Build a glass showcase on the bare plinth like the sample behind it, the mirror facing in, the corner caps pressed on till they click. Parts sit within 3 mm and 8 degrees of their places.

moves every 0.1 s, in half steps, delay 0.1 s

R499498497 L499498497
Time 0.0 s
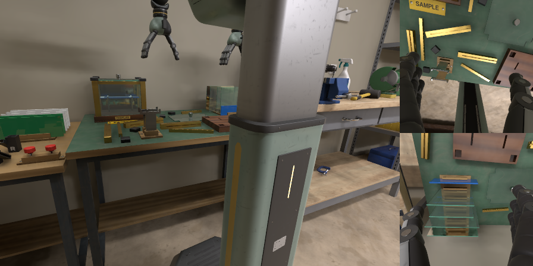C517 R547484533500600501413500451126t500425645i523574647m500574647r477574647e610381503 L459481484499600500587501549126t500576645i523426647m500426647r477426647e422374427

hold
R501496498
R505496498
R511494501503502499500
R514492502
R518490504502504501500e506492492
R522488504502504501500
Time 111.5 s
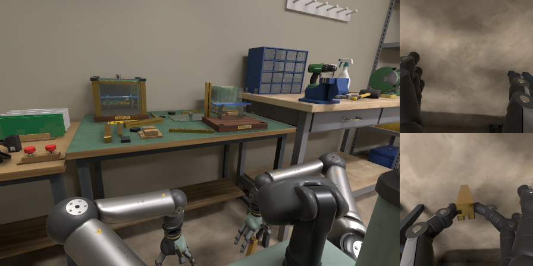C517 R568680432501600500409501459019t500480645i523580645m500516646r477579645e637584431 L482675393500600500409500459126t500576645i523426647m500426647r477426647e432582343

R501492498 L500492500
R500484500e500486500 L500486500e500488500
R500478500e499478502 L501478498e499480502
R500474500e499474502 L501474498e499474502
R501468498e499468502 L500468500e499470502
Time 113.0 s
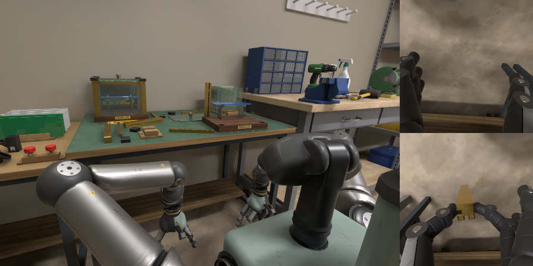C517 R568655431500600500409501459019t500480645i523580645m500516646r477579645e637560430 L482650393500600500409500459126t500576645i523426647m500426647r477426647e432558342

R500456500e500460500 L501456498e500460500
R501458498e500460500 L500458500e499462502
R501460498e499462502 L500462500e500462504
R500456500e499460502 L501458498e501460503
R500456500e500458500 L501458498e501460503
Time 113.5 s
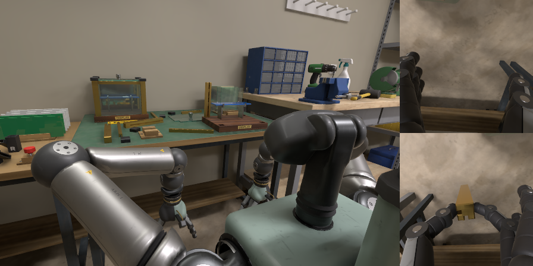C517 R568643432500600500409501459019t500480645i523580645m500516646r477579645e637549430 L482638393500600500409500459126t500576645i523426647m500426647r477426647e432547342

R501460498e500460500 L501460498e499462502
R499456497t500510496m500488496r500499500e500460500 L500456500e500460500
R498460499e499462502 L500460500e501462503
R500460500e499462502 L501462498e501462503
R501462498e499462502 L501462498e499464502
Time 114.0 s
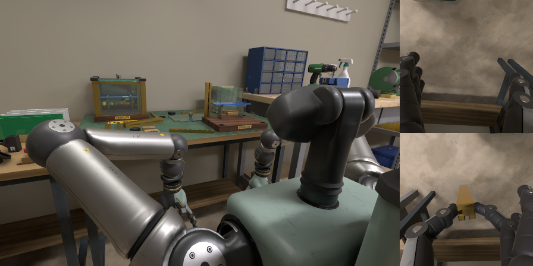C517 R568632432500600500409500459019t500480644i523580645m500517647r477578645e637538430 L482626393500600500409500459126t500576645i523426647m500426647r477426647e432535342

R501460498e500462500 L500460500e499462502
R500460500e500462500 L500460500e501462503
R500458500e500462500 L501460498e499462502
R501460498e499462502 L501462498e499464502
R501458498e500460500 L501458498e500460500
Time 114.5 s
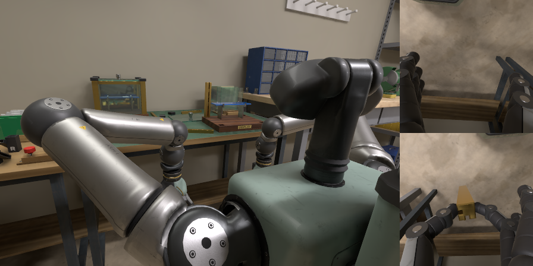C517 R568621432500600500409500459019t500481644i523580645m500517647r477578645e637527430 L482616393500600500409500459126t500576645i523426647m500426647r477426647e432525342

R501460498e499462502 L501460498e499462502
R501460498e499462502 L499460497e499462502
R500456500e500458500 L498456499e499458502
R500454500e500458500 L500456500e501458503
R499454497e500458500 L501456498e501460503
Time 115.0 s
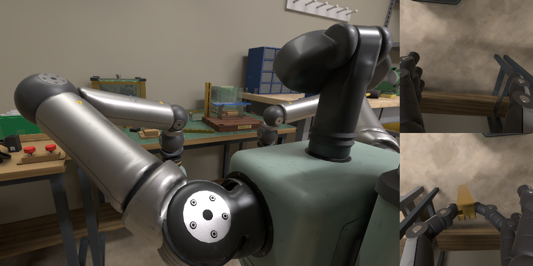C517 R568610432500600500409500459019t500481644i523580645m500517647r477578645e638516430 L482605393500600500409500459126t500576645i523426647m500426647r477426647e432514342

R499460497e497460501 L501460498e501462503
R501462498e497462501 L501462498e501462503
R500460500e499462502 L501462498e501462503
R500456500e500460500 L501458498e499460502
R501458498e500460500 L501458498e499462502
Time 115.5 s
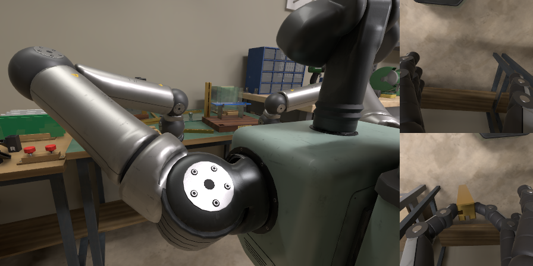C517 R568599432500600500409500459019t500481644i523580645m500517647r477578645e637505430 L482594393500600500409500459126t500576645i523426647m500426647r477426647e432503342

R501458498e500460500 L500458500e501462503
R501460498t500508497m500486495e499462502 L500460500e501462503
R501460498e499462502 L501460498e501462503
R501458498e499462502 L501460498e499462502
R501460498e499462502 L501462498e499462502
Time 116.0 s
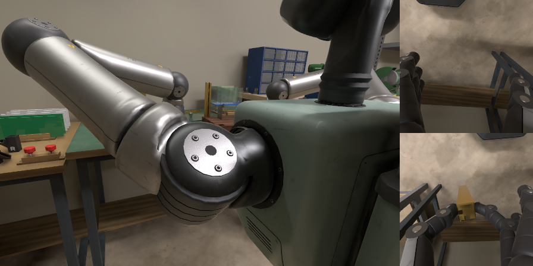C517 R568588432500600500409501459019t500481644i523580645m500517647r477578645e638494430 L482583393500600500409500459126t500576645i523426647m500426647r477426647e432492342

R498464499e496462503 L501466498e500462504
R498472499e496466505 L499472497e499466506
R501478498e498476504 L499478497e500476504
R501486498e500486500 L500484500e499488502
R501492498e500494500 Le501496503
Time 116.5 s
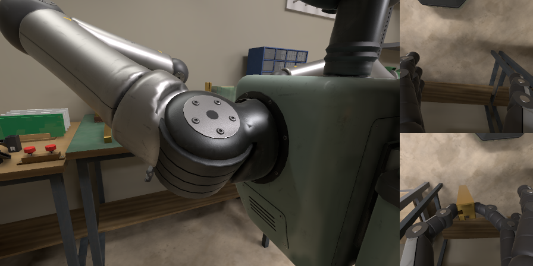C517 R568581432501600500409501459019t500481644i523580645m500517647r477578645e637485431 L482576393500600500409499459126t500576645i523426647m500426647r477426647e432482343

hold
hold
hold
R499494497 L501494498
R499490497e500494500 L501490498e500494500
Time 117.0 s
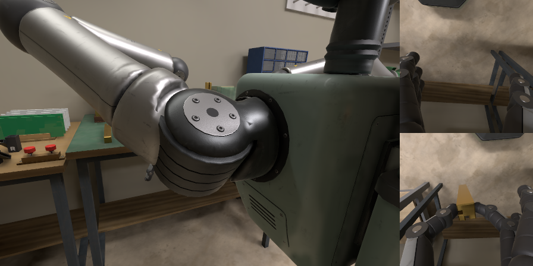C517 R568580432500600500409501459019t500481644i523580645m500517647r477578645e637484431 L482575393500600500409500459126t500576645i523426647m500426647r477426647e432482343

R501484498e500486500 L501484498e499486502
R501476498e500480500 L501478498e501480503
R501472498e499474502 L501474498e501474503
R500466500e499468502 L499466497e499468502
R500460500e499462502 L501460498e499462502
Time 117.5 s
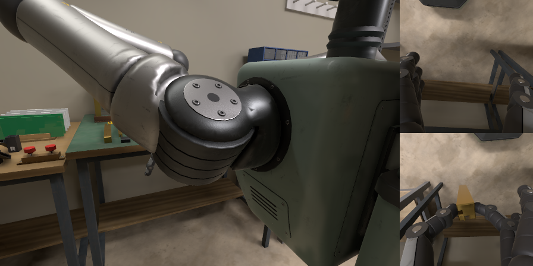C517 R568575432500600500409501459019t500481644i523580645m500517647r477578645e637480431 L482570393500600500409500459126t500576645i523426647m500426647r477426647e432477343

R501454498e500458500 L501456498e502460501
R501448498e501456498 L501450498e501456498
R501448498e501458498 L501448498e501458498
R501456498e500460500 L501456498e499462502
R501458498e497460501 L501458498e501462503
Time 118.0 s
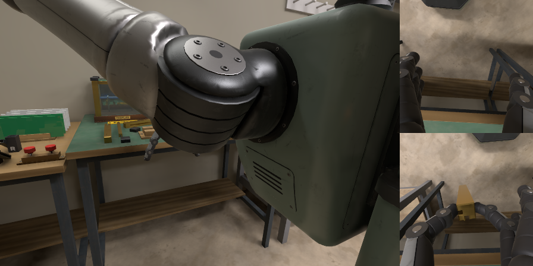C517 R568562432500600500409500459019t500481644i523580645m500517647r477578645e638468430 L482557393500600500409500459126t500576645i523426647m500426647r477426647e432466342

R501460498e497460501 L501462498e501462503
R499460497e497462501 L501462498e501462503
R499462497e499464502 L499464497e501464503
R500458500e499462502 L499458497e499462502
R501456498e500460500 L501456498e499460502
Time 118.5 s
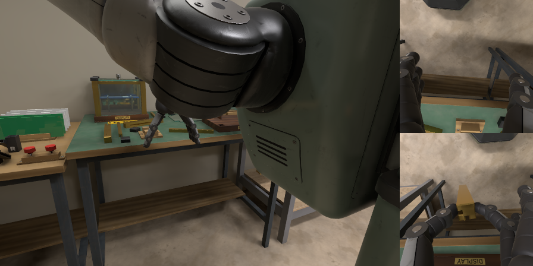C517 R568552432500600500409500459019t500481644i523580645m500517647r477578645e638458430 L482547393500600500409499459126t500576645i523426647m500426647r477426647e432455342

R501458498e500460500 L501458498e501460503
R501460498e499462502 L501460498e501462503
R501460498e497462501 L501462498e500464504
R501460498e497462501 L501462498e501464503
R499460497e497462501 L501460498e501462503
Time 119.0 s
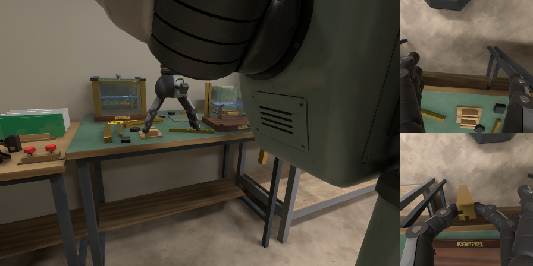C517 R568542432500600500409501459019t500481644i523580645m500517647r477578645e638447430 L482537393500600500409500459126t500576645i523426647m500426647r477426647e432445342

R501460498e499462502 L501460498e501462503
R501460498e499462502 L501460498e501462503
R501458498e499460502 L501460498e499462502
R499458497e497460501 L499460497e499460502
R501460498e497462501 L499460497e499462502
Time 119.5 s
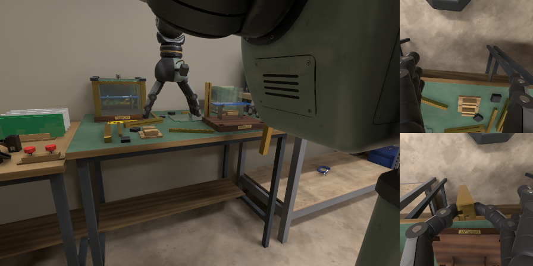C517 R568530432500600500409500459019t500481644i523580645m500517647r477578645e638436430 L482525393500600500409500459126t500576645i523426647m500426647r477426647e432434342

R501460498e499462502 L501460498e501462503
R501458498e499460502 L501460498e501462503
R501456498e498460499 L501456498e501460503
R501456498e498460499 L501456498e501460503
R499458497e497460501 L501458498e501460503
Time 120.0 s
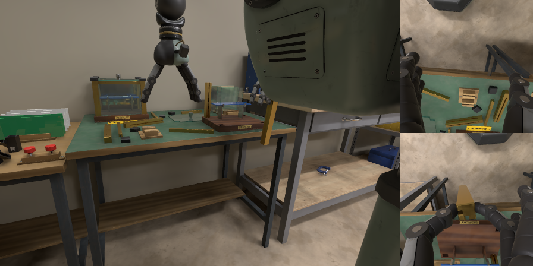C517 R568519432500600500409501459019t500481644i523580645m500517647r477578645e638425430 L482514393500600500409500459126t500576645i523426647m500426647r477426647e432423342

R499460497e497462501 L501462498e501462503
R501462498e499464502 L501464498e499466502
R501462498e499464502 L499462497e499466502
R501460498e499462502 L499460497e499462502
R501458498e499460502 L502458496e501460503
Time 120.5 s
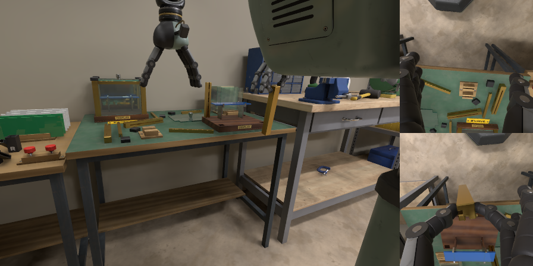C517 R568509432500600500409500459019t500481644i523580645m500517647r477578645e638415430 L482504393500600500409500459126t500576645i523426647m500426647r477426647e432412342

R501456498e499458502 L502456496e501460503
R501458498e497458501 L501458498e501460503
R499460497e497462501 L501462498e501462503
R499462497e499464502 L501462498e501464503
R501460498e499464502 L501462498e501464503
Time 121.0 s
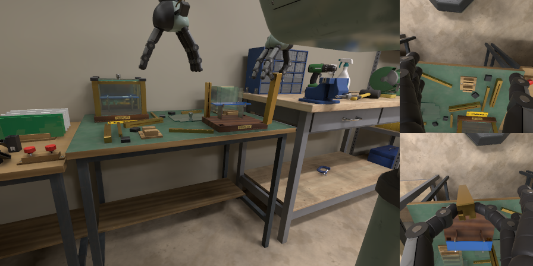C517 R568499432500600500409501459019t500481644i523580645m500517647r477578645e638404430 L482494393500600500409500459126t500576645i523426647m500426647r477426647e432401342

R501460498e499462502 L501462498e501464503
R501460498e499462502 L501460498e501464503
R501460498e499462502 L499458497e499462502
R501458498e499460502 L500460496e499462502
R499462497e496460503 L502464496e500462504
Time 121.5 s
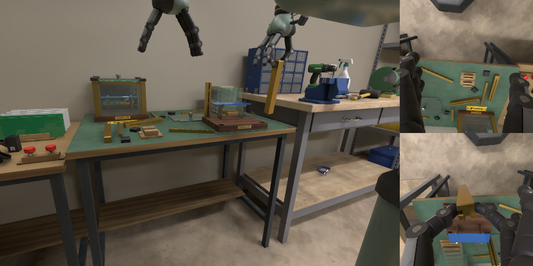C517 R568487432500600500409500459019t500481644i523580645m500517647r477578645e638393430 L482482393500600500409500459126t500576645i523426647m500426647r477426647e432391342

R500466496e496464505 L501468498e501464507
R502474496e496470505 L501474498e499470506
R501482498e499480502 L501480498e500480504
R501488498t500508498m500485494e499490502 L501488498e501490503
hold
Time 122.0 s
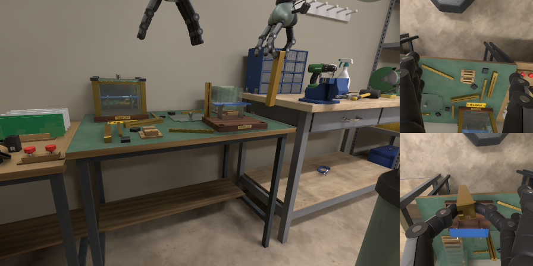C517 R568481432501600500409501459019t500481644i523580645m500517647r477578645e637384431 L482475393500600500409500459126t500576645i523426647m500426647r477426647e432382343

hold
hold
R503504517499482497500t500514495i500501499m500478491r500502499 L517506506504516497500
R506514538499462493500t500521491m500470484 L537516515509532495500
R508524557500448491500i500499500m500469484r500501500 L553526523512544494500
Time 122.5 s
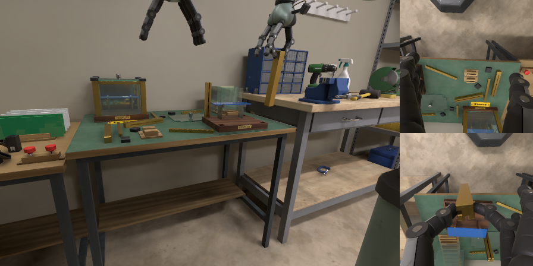C517 R569481434502600500413502451018t500480645i523580645m500516646r477578644e637384431 L484476394501600502406501467126t500576645i523426647m500426647r477426647e432382344

R512528568498440490500t500521491e470504512 L561530529513550495500
R512528568496438489500r500499501e464502511 L563532530515552496500
R512526568494436488500e456502513 L566532529518554495500
R512526568494436490500e454504513 L565530526518556495500
R510526567494438490500 L562530527519554498500
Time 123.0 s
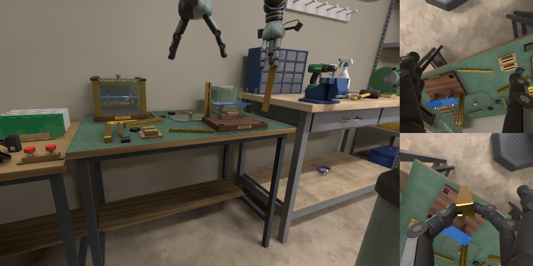C517 R572489453512599500454506412017t500481645i523579645m500516646r477579645e628386434 L501485403508599513401506516126t500576645i523426647m500426647r477426647e436386355

R510528567492438489500 L562532527520552500500
R510528567490436489500 L560532527520550500500e529520542
R510528567490438489500e442522515 L549526523517542501500
R509530564489440490500e446534516 L539520516515532501500
R508528548491454491500e456532513 L521508508509518500500
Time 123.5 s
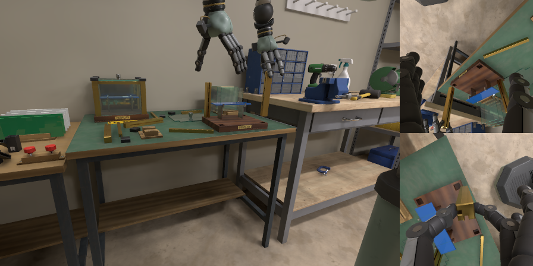C517 R575498473522597501511498401017t500481645i523579645m500516646r477578645e614389438 L517494411516596523419499558126t500576645i523426647m500426647r477426647e444391367

R503522530494470495500 L507500499
R502514514497484496500
R500506500
R500504496502498501500
R500504496e500514504 L499498497
